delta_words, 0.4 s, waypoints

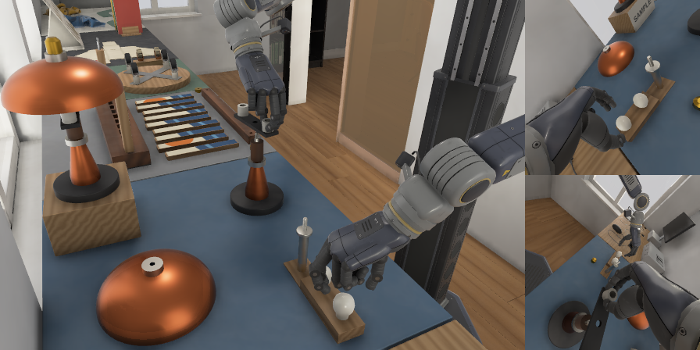R 14 342 797, 0 100 0, 48 0 -88, 16, tips 15 31 124, 24 61 125, 6 62 125, -10 43 56, -22 42 51. L 135 472 472, 0 100 0, 100 0 1, 56, tips 15 -11 124, 23 -82 126, 6 -82 125, -10 -40 66, -21 -39 59. Base. Camera 1348, 0 51 86, 100 0 0

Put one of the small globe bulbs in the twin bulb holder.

R down 7 tipaway 1 cw 2 tipleft 1 close 15t502518494i498492497m499491497r500500500l500500500 L left 1 down 15 close 7t500494500i500504500m500503501r500500499l500500500 B500500500
